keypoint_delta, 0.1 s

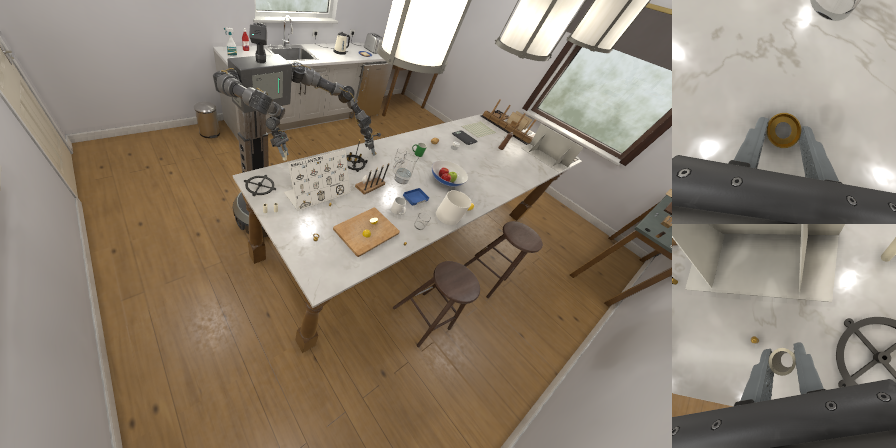R -156 1122 1567, 42 85 -31, -60 0 -80, 25. L 530 1282 1988, 52 85 -1, -2 0 -100, 39. Base. Camera 1303, 12 74 66, 99 -16 0

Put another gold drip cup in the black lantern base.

R500500500485500480514500520 L492477497498501528501501450 B500500500
